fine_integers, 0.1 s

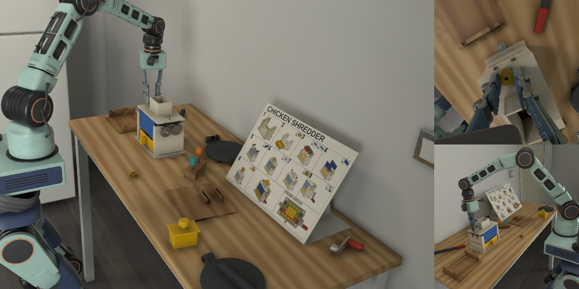R 529 252 175, -1 -1 -100, 98 -22 0, 24. Base. Camera -181 -1383 827, 48 77 -43, 86 -50 7
52941,25246,17504,24526,19616,-137,2406,0,0,0

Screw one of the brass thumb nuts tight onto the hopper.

53139,25270,17504,28346,13462,-22,34,10,1,0
